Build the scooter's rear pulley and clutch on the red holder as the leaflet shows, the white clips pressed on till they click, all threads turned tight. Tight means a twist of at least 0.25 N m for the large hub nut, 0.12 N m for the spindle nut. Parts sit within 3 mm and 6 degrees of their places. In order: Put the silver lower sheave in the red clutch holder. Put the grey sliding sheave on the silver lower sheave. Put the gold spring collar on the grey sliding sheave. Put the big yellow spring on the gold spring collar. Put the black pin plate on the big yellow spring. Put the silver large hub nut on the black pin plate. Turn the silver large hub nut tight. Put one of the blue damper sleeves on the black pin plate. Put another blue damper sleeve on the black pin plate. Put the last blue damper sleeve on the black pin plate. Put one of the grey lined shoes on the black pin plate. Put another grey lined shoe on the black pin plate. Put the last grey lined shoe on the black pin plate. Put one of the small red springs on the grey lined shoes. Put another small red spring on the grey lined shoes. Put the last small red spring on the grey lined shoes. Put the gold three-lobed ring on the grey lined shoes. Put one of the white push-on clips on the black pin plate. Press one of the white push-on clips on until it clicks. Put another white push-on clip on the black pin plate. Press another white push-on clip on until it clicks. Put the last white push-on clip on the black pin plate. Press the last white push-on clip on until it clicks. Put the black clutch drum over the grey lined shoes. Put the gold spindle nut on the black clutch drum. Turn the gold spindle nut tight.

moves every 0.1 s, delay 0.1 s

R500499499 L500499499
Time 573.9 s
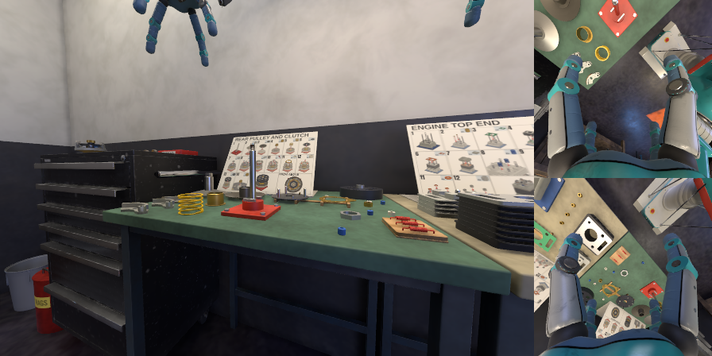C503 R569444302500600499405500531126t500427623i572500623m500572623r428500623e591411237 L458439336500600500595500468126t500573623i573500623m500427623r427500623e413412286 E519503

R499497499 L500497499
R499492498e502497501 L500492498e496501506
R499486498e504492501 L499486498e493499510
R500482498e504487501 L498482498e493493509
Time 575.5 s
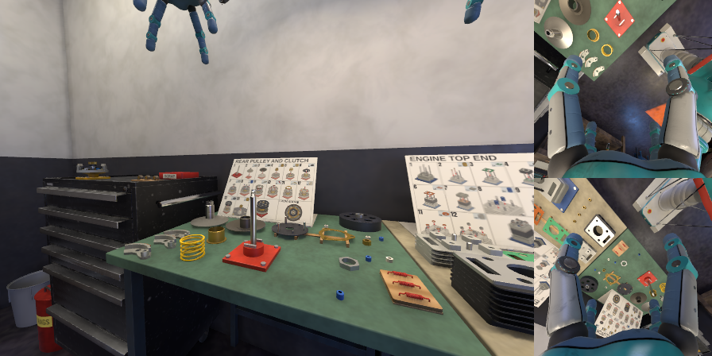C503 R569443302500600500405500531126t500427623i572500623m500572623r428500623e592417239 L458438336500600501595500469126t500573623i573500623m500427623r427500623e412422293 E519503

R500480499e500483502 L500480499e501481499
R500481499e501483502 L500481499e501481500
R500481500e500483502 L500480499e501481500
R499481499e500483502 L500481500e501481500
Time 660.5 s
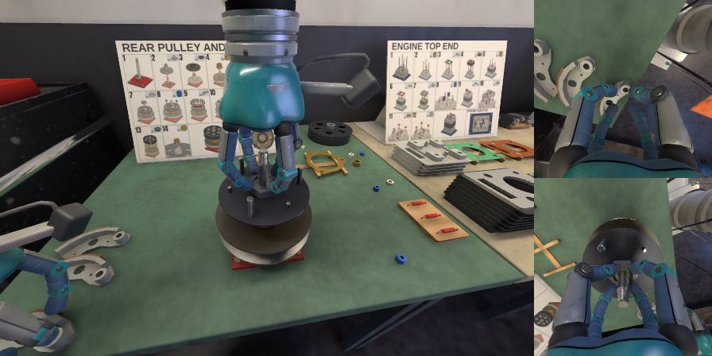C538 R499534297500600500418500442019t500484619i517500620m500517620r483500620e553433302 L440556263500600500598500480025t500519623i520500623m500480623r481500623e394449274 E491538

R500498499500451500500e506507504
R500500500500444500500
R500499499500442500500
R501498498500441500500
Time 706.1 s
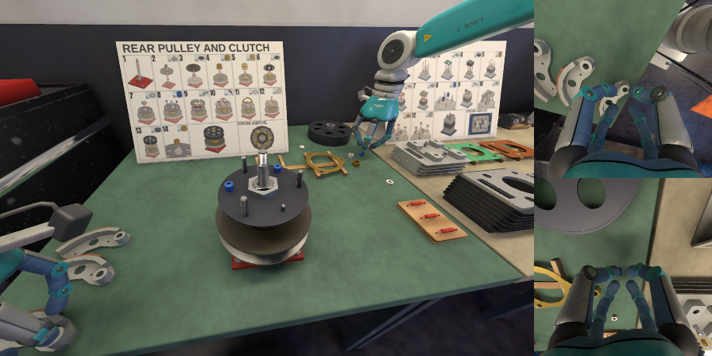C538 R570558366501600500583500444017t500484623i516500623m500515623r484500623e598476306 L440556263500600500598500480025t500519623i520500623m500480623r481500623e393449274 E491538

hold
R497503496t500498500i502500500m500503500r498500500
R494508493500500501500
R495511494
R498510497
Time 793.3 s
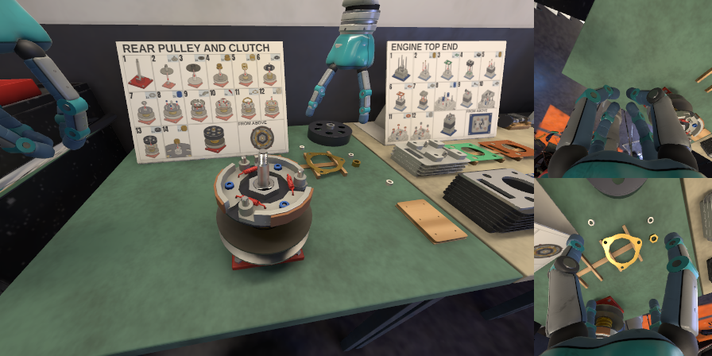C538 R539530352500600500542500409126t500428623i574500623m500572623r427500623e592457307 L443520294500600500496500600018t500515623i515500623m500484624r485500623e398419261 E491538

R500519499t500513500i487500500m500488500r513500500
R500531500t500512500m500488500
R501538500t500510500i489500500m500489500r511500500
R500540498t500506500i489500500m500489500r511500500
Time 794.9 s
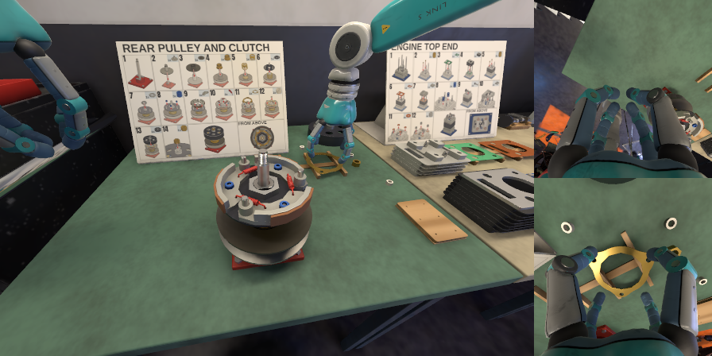C538 R539556353500600500541500409089t500448624i550500624m500550624r450500624e587471309 L443520294500600500496500600018t500515623i515500623m500484624r485500623e398419261 E491538

hold
R500498499
hold
R499502499
R497509497499499499500
R496513496
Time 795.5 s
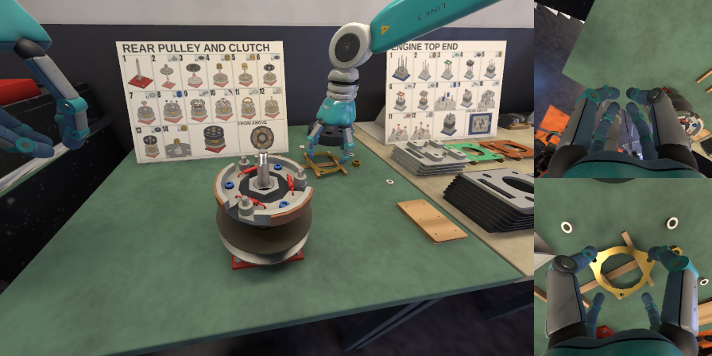C538 R538557352500600500542500409090t500448624i551500623m500552624r449500623e587471309 L443520294500600500496500600018t500515623i515500623m500484624r485500623e398419261 E491538

R498513498
R500510499
R500507499
R500505499
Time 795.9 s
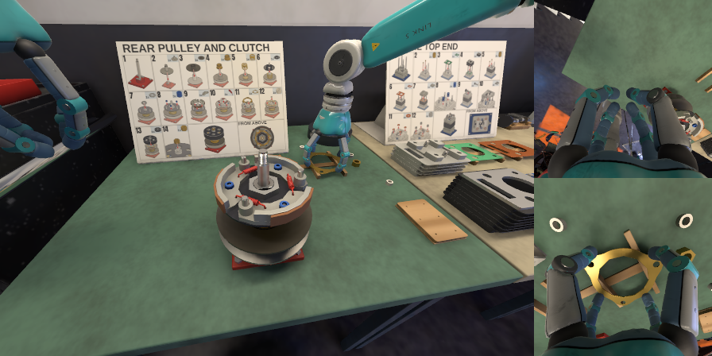C538 R537562352501600499542499409092t500447624i552500623m500553623r447500623e585475310 L443520294500600500496500600018t500515623i515500623m500484624r485500623e398419261 E491538

Rt500501499r501500500
Rt500502499i499500500m500497500
Rt500503499m500498500
Rt500506500i493500500m500493500r508500500
hold
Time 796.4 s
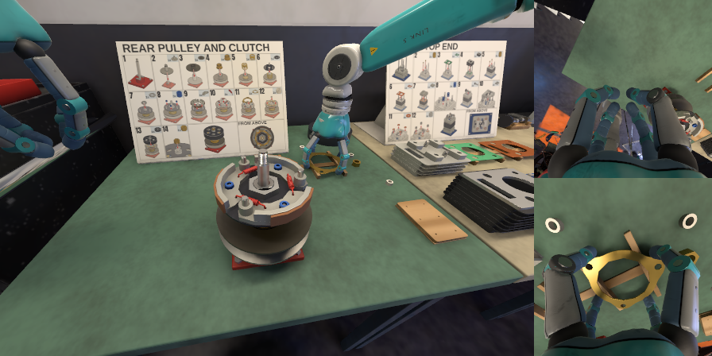C538 R537563352501600499542499409094t500447623i553500623m500555623r446500623e584476310 L443520294500600500496500600018t500515623i515500623m500484624r485500623e398419261 E491538

R501499499m500492500
hold
Rm500493500r507500500
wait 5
R500494499
R499487499
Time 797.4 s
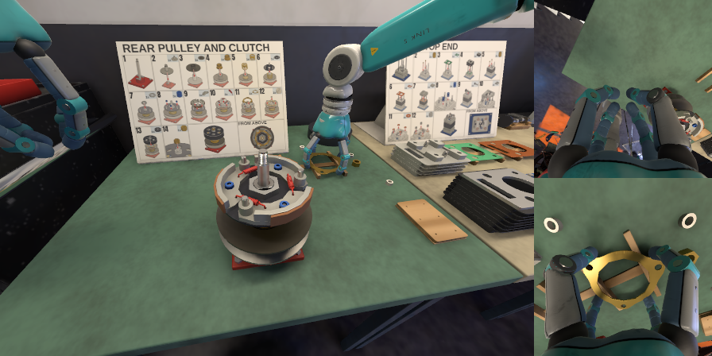C538 R538563352501600499542498409093t500448623i552500623m500555623r447500623e584476309 L443520294500600500496500600018t500515623i515500623m500484624r485500623e398419261 E491538

R497477496
R493469490i494501500r507501500
R486465480500501500500i494501500r507501500
R479464471i494501500r507501500
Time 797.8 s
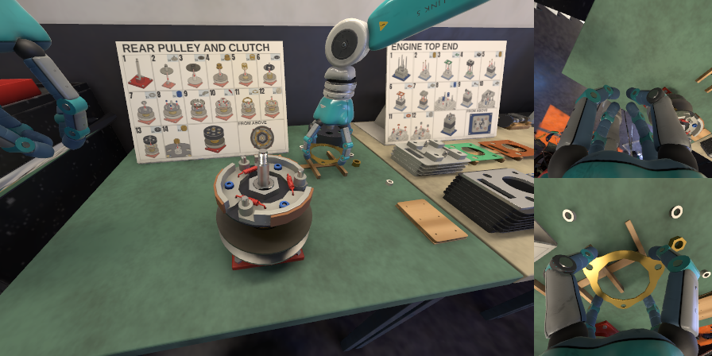C538 R535553349501600499542499409093t500448623i552500623m500555623r447500623e586470309 L443520294500600500496500600018t500515623i515500623m500484624r485500623e398419261 E491538

R476466466i495501500r507501500
R474467464500501500500i495501500r507501500
R475469464i495502500r507502500
R474469464500501501500i495502501m499493501r507502501
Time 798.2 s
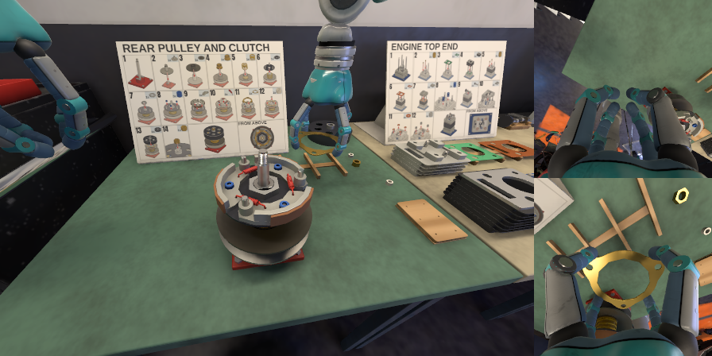C538 R525539334501600500541499409093t500448623i552500623m500555623r447500623e587460309 L443520294500600500496500600018t500515623i515500623m500484624r485500623e398419261 E491538

R474469464i495502501m499493501r507502501e489478499
R474469463499501500500i495502500r507502500e484478499
R473472462499501500500i495502500m499492500r508502500e481480499
R472476461i495502500m499492500r507502500e479483499
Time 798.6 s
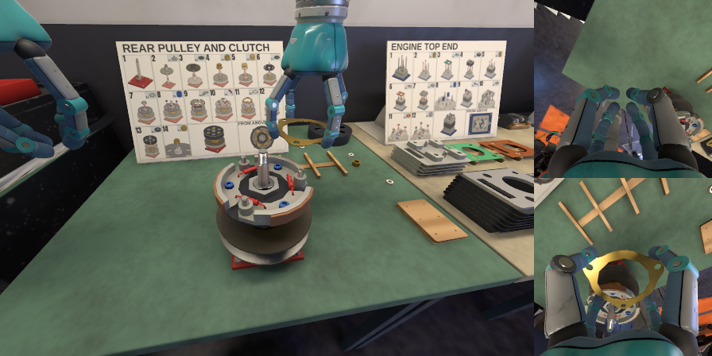C538 R514526318501600500539499408093t500448623i552500623m500555623r447500623e582450309 L443520294500600500496500600018t500515623i515500623m500484624r485500623e398419261 E491538

R472481462i495502500m499493500r506502500e477489500
R474488463500501500500i495502500m499493500r506502500e475492500
R478497469t500504500i495502500m499493500r507502500
R484507477i495502500m499493500r507502500
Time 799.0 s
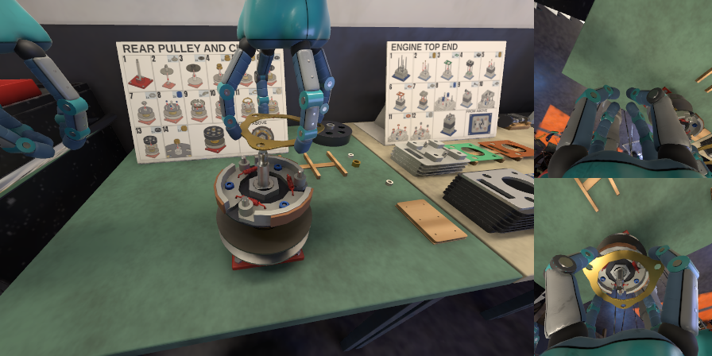C538 R502520302501600500538500408093t500448623i552500623m500555623r447500623e572445308 L443520294500600500496500600018t500515623i515500623m500484624r485500623e398419262 E491538

R492517488i495502500m499493501r507502500
R498524495i495502500m499493501r507502500
R500522499i495502500m499493501r507502501
R500516499i495502500m499492500r507502500
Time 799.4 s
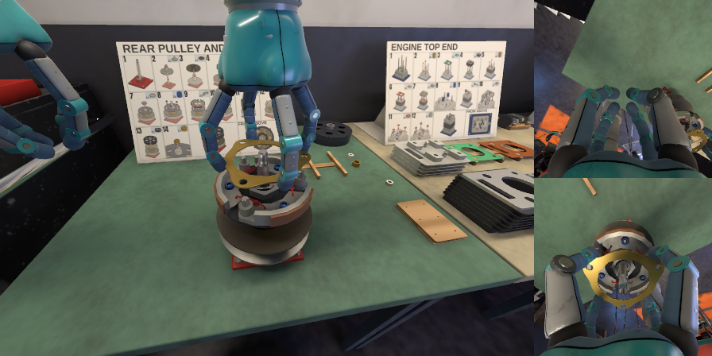C538 R499528298501600500538500408093t500448623i552500623m500555623r447500623e565448309 L443520294500600500496500600018t500515623i515500623m500484624r485500623e398419262 E491538

R500508499i495502500m499492500r507502500
Ri496502500m499492500r507502500
Ri495502500m499493500r507502500
Ri495502500m499493500r507502500
Ri495502500m499493500r507502500
Ri495502500m499493500r507502500
Ri495502500m498493500r507502500
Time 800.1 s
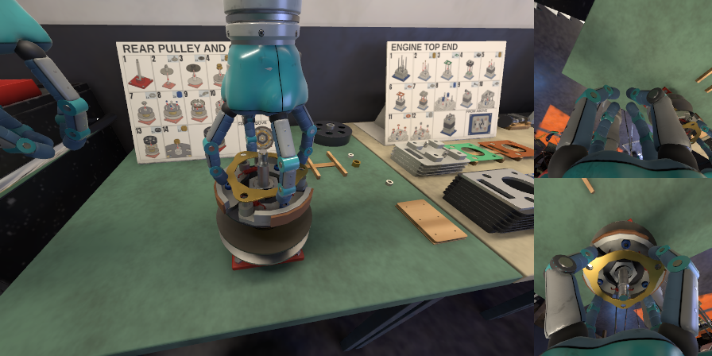C538 R499532298500600500538500408093t500448623i552500623m500555623r447500623e565451310 L443520294500600500496500600018t500515623i515500623m500484624r485500623e398419262 E491538

R500500500i495502500m498493500r507502500
R500501500i495502500m498493501r507502500
R501502499i496502500m498493501r507502500
R501501499i496502500m498493501r507502500
R500500499i495502500m498492500r507502500
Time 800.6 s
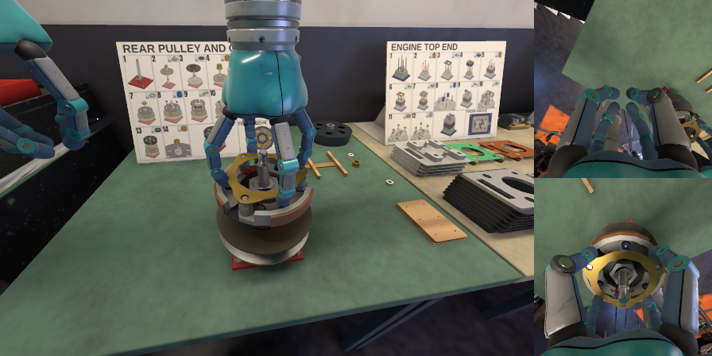C538 R499533298500600500538500408093t500448623i552500623m500555623r447500623e564452310 L443520294500600500496500600018t500515623i515500623m500484624r485500623e398419262 E491538

Ri495502500m498492500r507502500
Ri495502500m498493500r507502500
Ri495502500m498493500r507502500
Rt500503500i497501500m499495500r505502500
Rt500501500i499500500m500498500r502501500
Rt500499500i501500500m500501500r499500500
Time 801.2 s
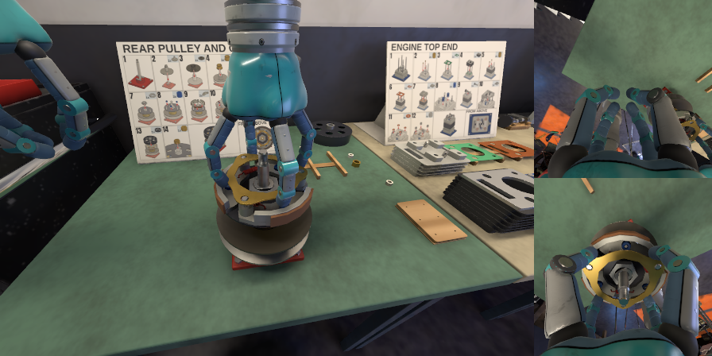C538 R499533298500600500538500408093t500448623i552500623m500555623r446500623e564452310 L443520294500600500496500600018t500515623i515500623m500484624r485500623e398419262 E491538

Rt500498500i502500500m500502500r498500500
Rt500497500i503500500m500503500r497500500
Rt500497500i503500500m500503500r497500500
Rt500497500i503500500m500501500
hold
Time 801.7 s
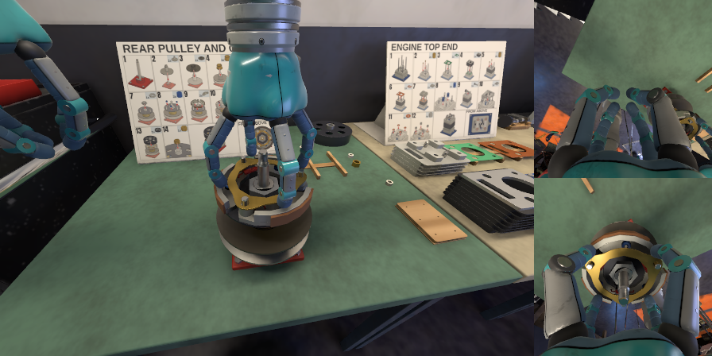C538 R499533298500600500538500408100t500444623i556500623m500558623r443500623e564452310 L443520294500600500496500600018t500515623i515500623m500484624r485500623e398419262 E491538

Rm500499500
R500494499t500499500
R500489499
R500485499
R500483499
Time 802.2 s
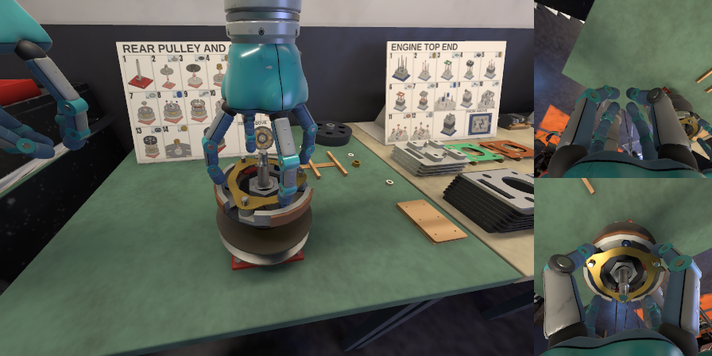C538 R499531298500600500538500408101t500443623i557500623m500558623r443500623e565451310 L443520294500600500496500600018t500515623i515500623m500484624r485500623e398419262 E491538

R501482499
R501483499
R500488499
hold
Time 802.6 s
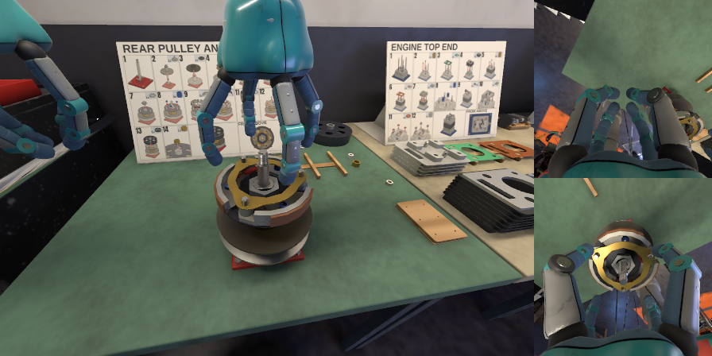C538 R499524298500600500538500408101t500443623i557500623m500558623r443500623e566447309 L443520294500600500496500600018t500515623i515500623m500484624r485500623e398419262 E491538

hold
hold
R509497504500499500500t500509500i492500500m500491500r509500500
R520496509500498500500t500512500i488500500m500487500r513500500
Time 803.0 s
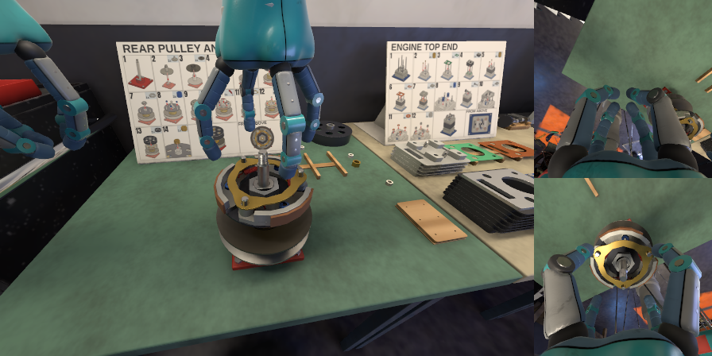C538 R499523298500600500539500408101t500443623i557500623m500557623r443500623e566446309 L443520294500600500496500600018t500515623i515500623m500484624r485500623e398419262 E491538

R534498514500497500500t500511500i488500500m500487500r513500500
R543501518500496500500t500506500i488500500m500487500r513500500
R547507520500495500500t500503500i488500500m500488500r512500500e545502493
R546515520500495500500t500503500i488500500m500488500r512500500e541507492
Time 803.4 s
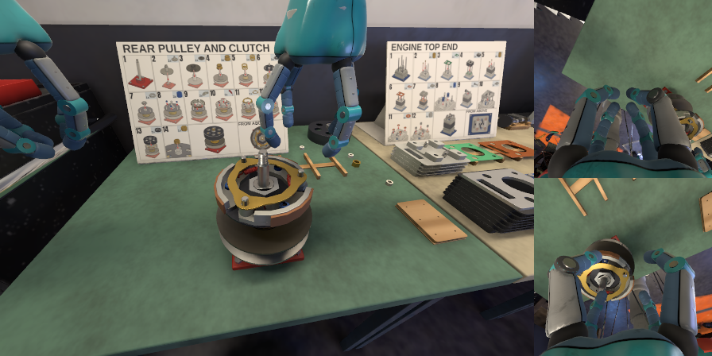C538 R515523305500600500543500410074t500455623i543500623m500542623r458500623e580446308 L443520294500600500496500600018t500515623i515500623m500484624r485500623e398419262 E491538

R545521520500494500500t500505500i488500500m500488500r512500500e540510491
R543524519500493500500t500511500i488500500m500488500r512500500
R543526519501493500500t500512500i488500500m500488500r512500500
R543527519501494500500t500512500i488500500m500488500r512500500
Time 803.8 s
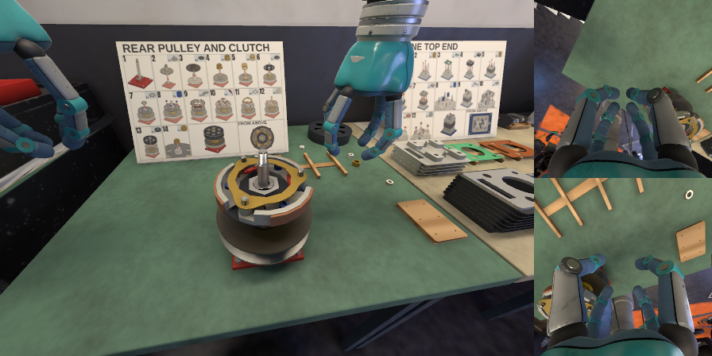C538 R534533314500600499552499414053t500463623i529500623m500529623r471500623e598450304 L443520294500600500496500600018t500515623i515500623m500484624r485500623e398419261 E491538

R542527518500494500500t500512500i494500500m500495500r505500500
R542527518500493500500t500512500i494500500m500495500r505500500
R543526519501494500500t500502499i495500498m500496498r504500498
R542526518501495500500t500502498i491500497m500491497r509500497e517510490
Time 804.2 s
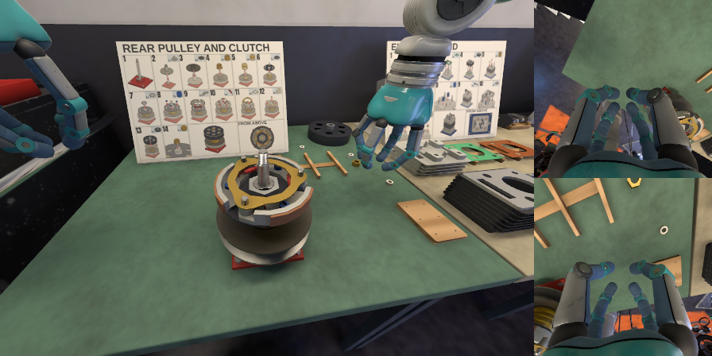C538 R553546323500600499560500420030t500477623i520500624m500521623r479500623e610457299 L443520294500600500496500600018t500515623i515500623m500484624r485500623e398419261 E491538

R538523516501495500500t500501500i499500500m500499500r501500500
R533520514500496500500t500506499i496500499m500497499r503500499
R525515511500498499500
R517510507t500501501i503500501m500502501r498500501
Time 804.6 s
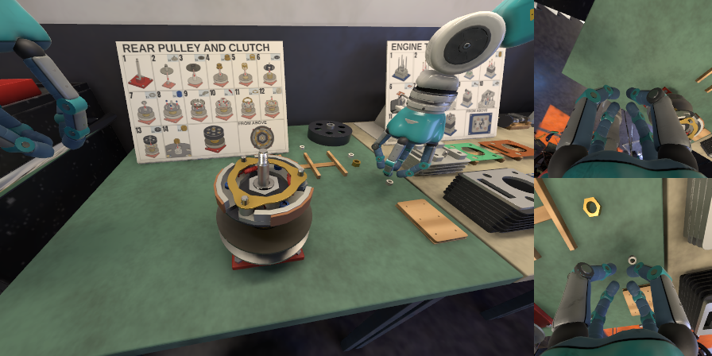C538 R568556330500600499565500424023t500480622i516500622m500516622r484500622e617461295 L443520294500600500496500600018t500515623i515500623m500484624r485500623e398419261 E491538

R509504503501499500500t500499500i501500500m500500501r500500501
Rt500501500i498500499m500497499r503500499
Rt500501500i499500500m500499500r501500500
Rt500503500i497500499m500497499r503500499
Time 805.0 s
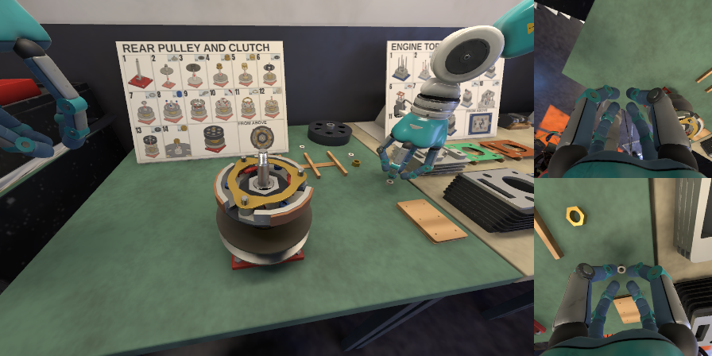C538 R572558332500600500566500424021t500481622i515500622m500515622r485500622e618463295 L443520294500600500496500600018t500515623i515500623m500484624r485500623e398419261 E491538

Rt500502499i498500499
Rt500500501i504500502m500504502r496500502
R499502499i505500502
R498508499
R499512499m500502500r498500500
R499510499
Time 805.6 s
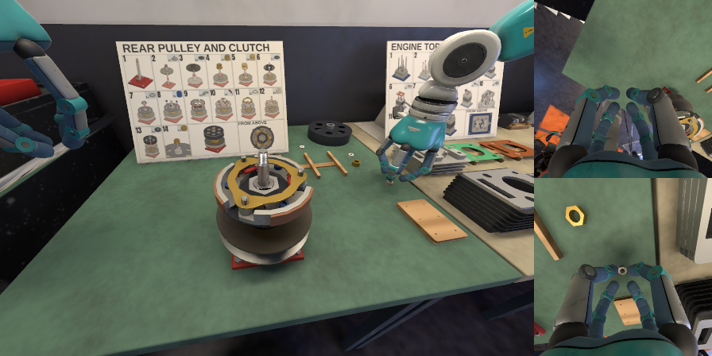C538 R571560332500600500565500424023t500482623i518500623m500518623r482500623e617464295 L443520294500600500496500600018t500515623i515500623m500484624r485500623e398419261 E491538

R500508499
R500506499
R500503499
R500500499500500500500
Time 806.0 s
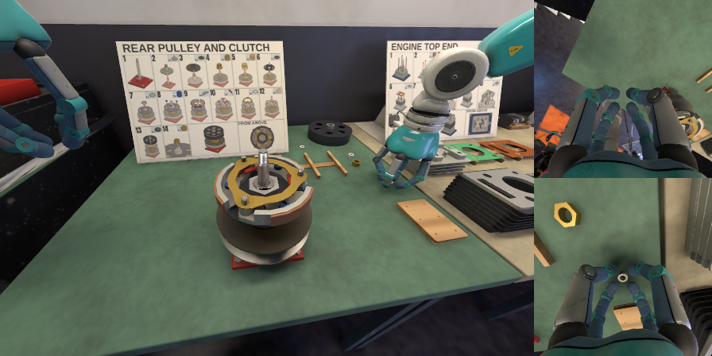C538 R571564331500600500565500424023t500482623i519500623m500519623r481500623e616467296 L443520294500600500496500600018t500515623i515500623m500484624r485500623e398419261 E491538

R500500499t500499500
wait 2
Rt500505500i495500500m500496500r504500500
hold
Rm500496500r504500500
Rt500505500i495500500m500495500r505500500
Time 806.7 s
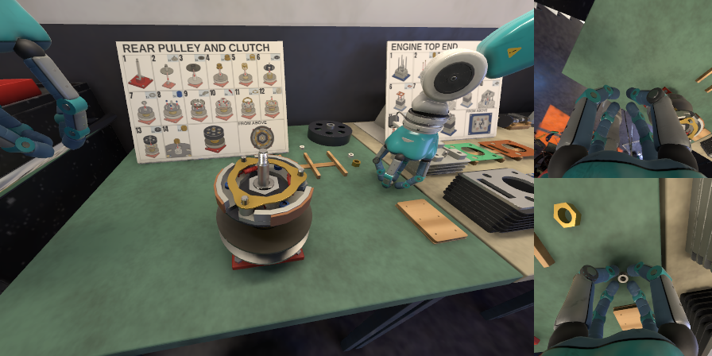C538 R571564332500600500565500424018t500485623i516500623m500517623r483500623e616467296 L443520294500600500496500600018t500515623i515500623m500484624r485500623e398419261 E491538

Rt500505500i495500500
Rt500505500i495500500m500495500r505500500
Rt500500499i495500500m500499500r505500500
Rt500502499i497500499m500497499r503500499
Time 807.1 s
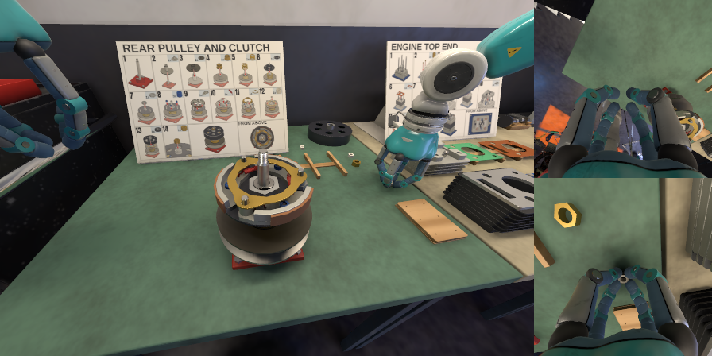C538 R571564332500600500565500424011t500489624i512500624m500513623r487500623e616467296 L443520294500600500496500600018t500515623i515500623m500484624r485500623e398419262 E491538

Rt500506497i492500496m500492496r507500496
Rt500508496i489500494m500489494r510500494
Ri490500494
hold
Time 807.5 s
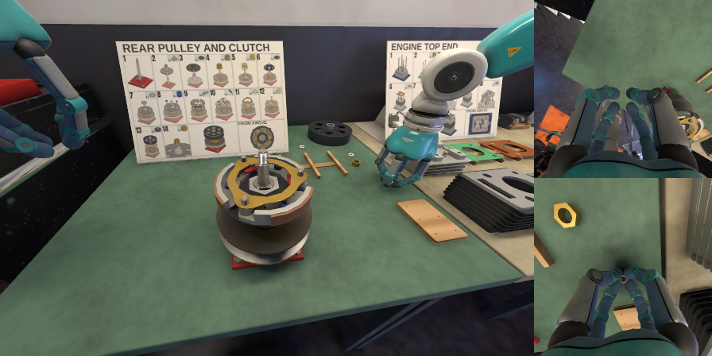C538 R571564332500600500565500424009t500490623i511500623m500512623r488500623e616467296 L443520294500600500496500600018t500515623i515500623m500484624r485500623e398419261 E491538

hold
R500494499
R499487499
R495477497
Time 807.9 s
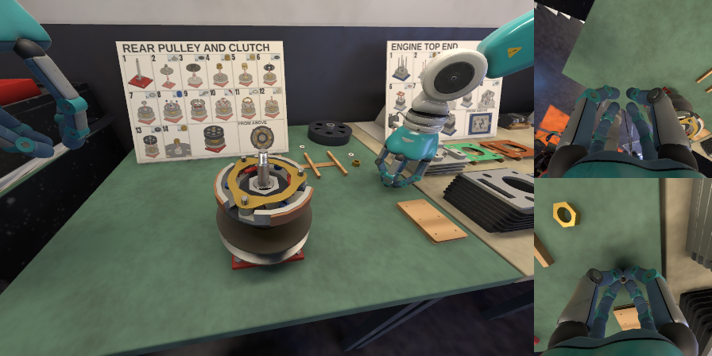C538 R571564331500600500565500424008t500490623i511500623m500512623r489500623e616467296 L443520294500600500496500600018t500515623i515500623m500484624r485500623e398419261 E491538

R488470492500499500500
R476469486499498500500
R465470481499497500500e488483507
R458472478500496500500
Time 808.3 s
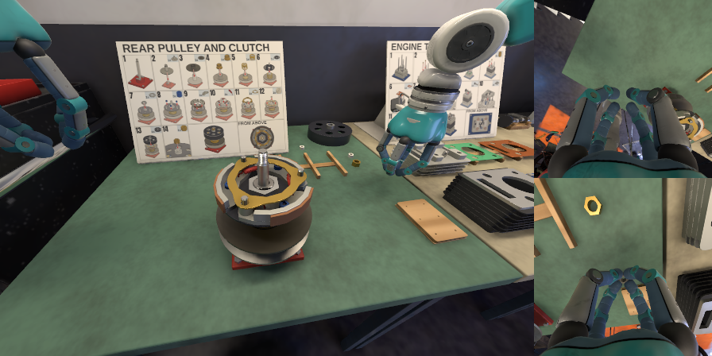C538 R565553328500600500567500425008t500490623i511500623m500512623r489500623e617461295 L443520294500600500496500600018t500515623i515500623m500484624r485500623e398419261 E491538

R456473476500495500500
R457474475500495500500
R458475476500496500500
R457475476499496500500
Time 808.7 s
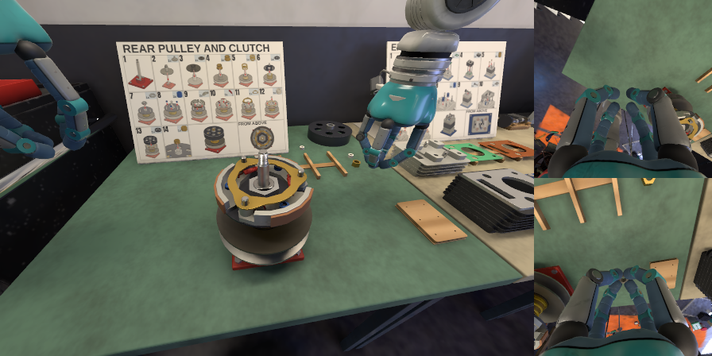C538 R547542318500600500572500430008t500490623i511500623m500512623r489500623e609455300 L443520294500600500496500600018t500515623i515500623m500484624r485500623e398419262 E491538

R456475476499495500500e467487513
R457475476500495500500e463486512
R458475477500496500500e463488510
R461479478500497500500e465490508
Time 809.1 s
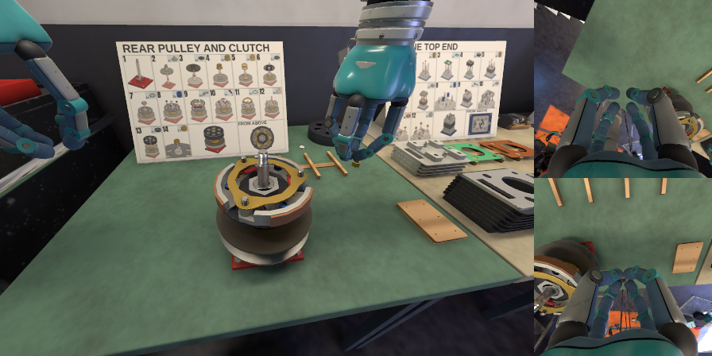C538 R528531308501600500576499435008t500490623i511500623m500512623r489500623e594450305 L443520294500600500496500600018t500515623i515500623m500484624r485500623e398419262 E491538

R465484480500497500500e467492506
R473494485
R482504490500499501500
R491511495
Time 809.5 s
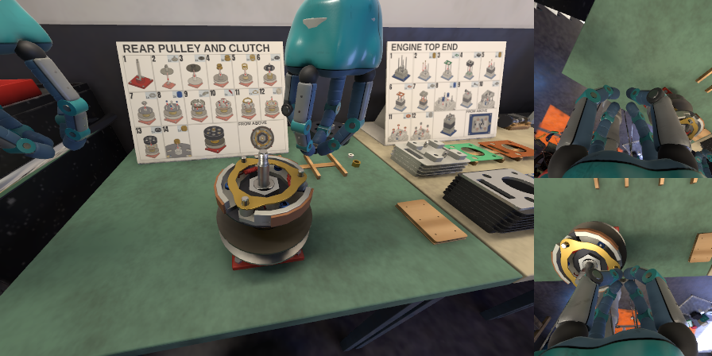C538 R513525300501600500579499439008t500490623i511500623m500512623r489500623e580447308 L443520294500600500496500600018t500515623i515500623m500484624r485500623e398419262 E491538

R498513498
R501508499
hold
R500499499
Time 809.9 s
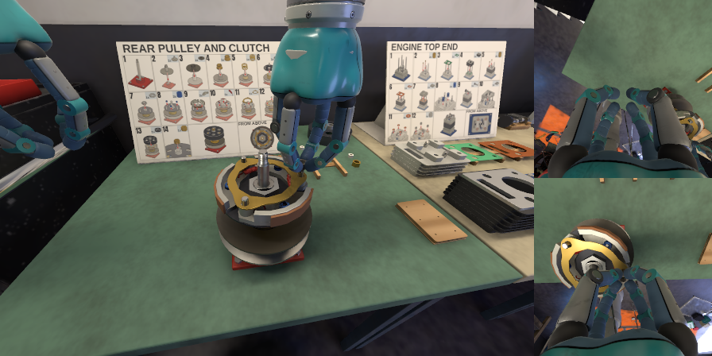C538 R511530299500600500579500439008t500490623i511500623m500512623r489500623e577450309 L443520294500600500496500600018t500515623i515500623m500484624r485500623e398419261 E491538

hold
hold
R500500499
R501501499
R501502499
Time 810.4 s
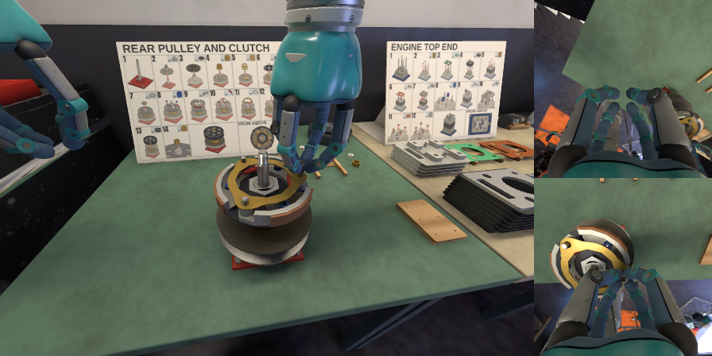C538 R511530298500600500579500439008t500490623i511500623m500512623r489500623e577450309 L443520294500600500496500600018t500515623i515500623m500484624r485500623e398419262 E491538

R500502500
R500502499
R500501499
R500501499
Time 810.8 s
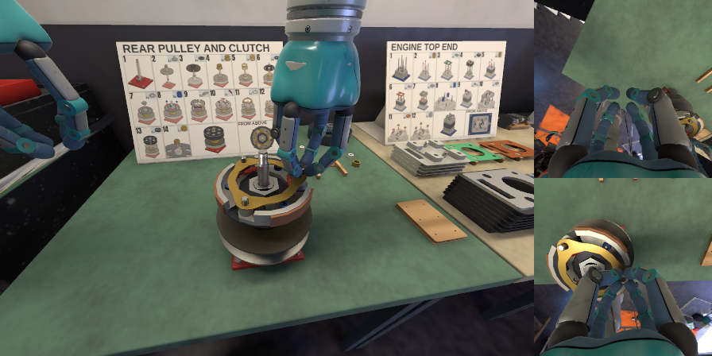C538 R511532298500600500579500439008t500490623i511500623m500512623r489500623e577451309 L443520294500600500496500600018t500515623i515500623m500484624r485500623e398419262 E491538

R500502499
hold
hold
hold
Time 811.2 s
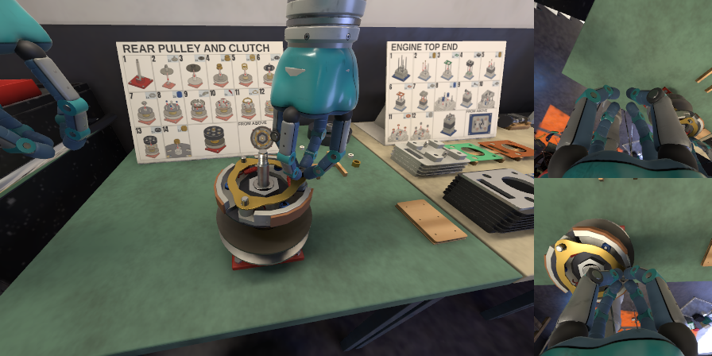C538 R511532298500600500579500439008t500490623i511500623m500512623r489500623e577452309 L443520294500600500496500600018t500515623i515500623m500484624r485500623e398419262 E491538

Rt500503499i495500498m500495498r505500498
Rt500501500i499500500m500499500r501500500
Rt500498500i501500500m500501500r498500500
Rt500498500i502500500m500502500r497500500
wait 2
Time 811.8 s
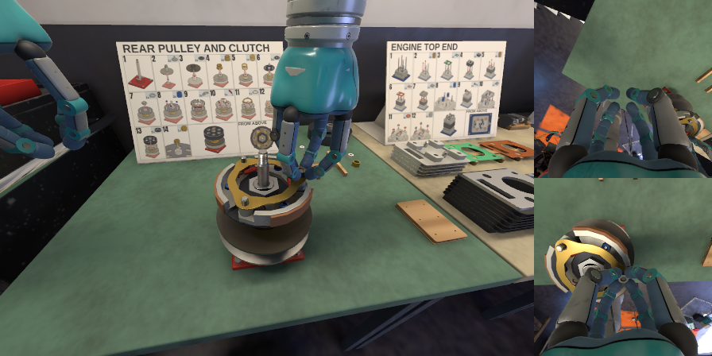C538 R511532298500600500579500439012t500488623i512500623m500514623r487500623e577451309 L443520294500600500496500600018t500515623i515500623m500484624r485500623e398419262 E491538

Rr500500499
Rt500499500i501500500r501500500
R500498500t500498500r501500500
R500497500r500500501
Rr499500500
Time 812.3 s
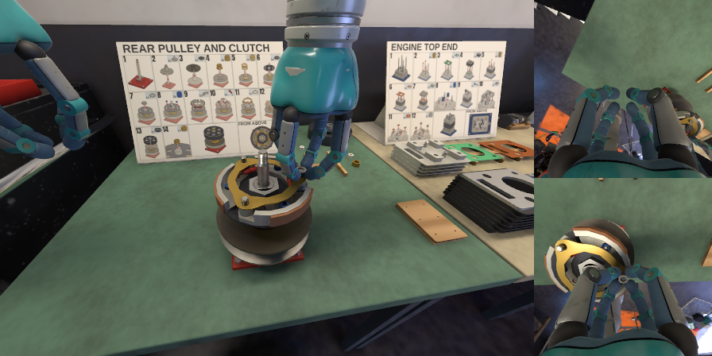C538 R511532299500600500579500439014t500486623i514500623m500514623r486500623e577451309 L443520294500600500496500600018t500515623i515500623m500484624r485500623e398419262 E491538

hold
R500498499
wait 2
Rt500505500i495500500m500495500r505500500
hold
Rt500505500i494500500m500495500r505500500
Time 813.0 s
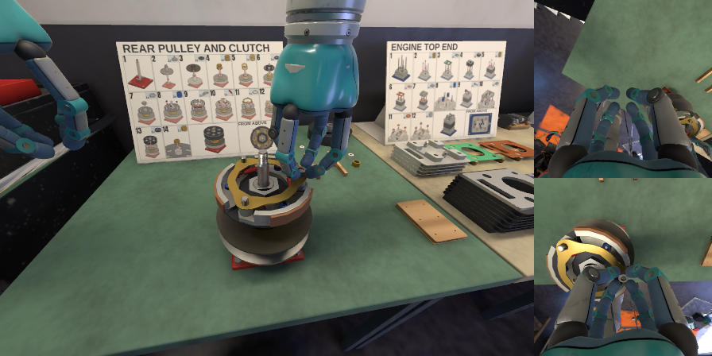C538 R511532299500600500579500439014t500486623i513500623m500514623r486500623e577451309 L443520294500600500496500600018t500515623i515500623m500484624r485500623e398419262 E491538

Ri498500499m500498499r501500499
Rt500517489i475500483m500475483r524500484
Rt500530474i459500458m500459458r540500460
Rt500535462i456500441m500456441r543500444
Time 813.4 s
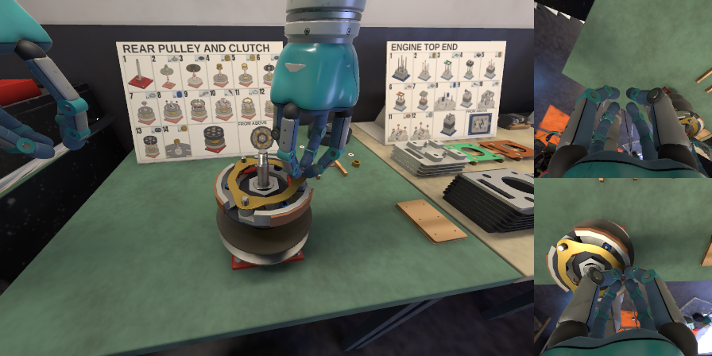C538 R511532299500600500579500439007t500491623i510500623m500511623r490500622e577451309 L443520294500600500496500600018t500515623i515500623m500484624r485500623e398419262 E491538

Rt500531467i459500444m500458445r541500446
Rt500531465i458500442m500458443r541500444
Rt500532465i458500441m500458442r541500443
R500503499
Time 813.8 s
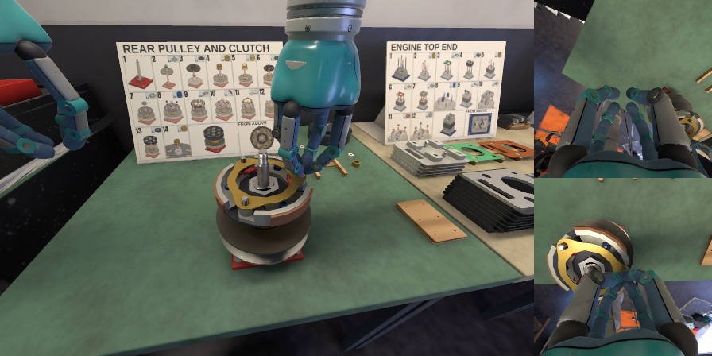C538 R511531299500600500579500439000t500494621i508500622m500508622r492500621e577451309 L443520294500600500496500600018t500515623i515500623m500484624r485500623e398419262 E491538

R500505499
R500507499
R500509500
R500510500
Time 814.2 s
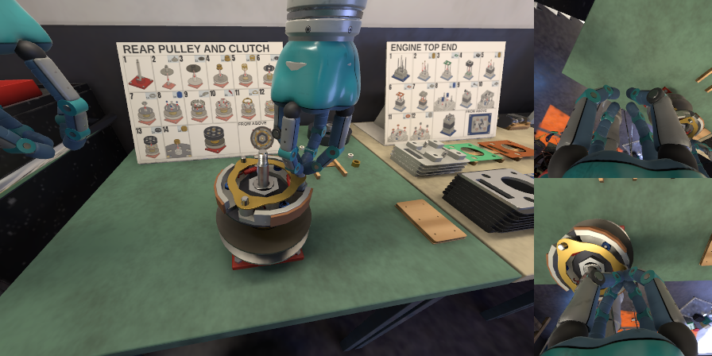C538 R511531299500600500579500439000t500494621i508500622m500508622r492500621e577451310 L443520294500600500496500600018t500515623i515500623m500484624r485500623e398419262 E491538

hold
hold
R499506499
R499504499
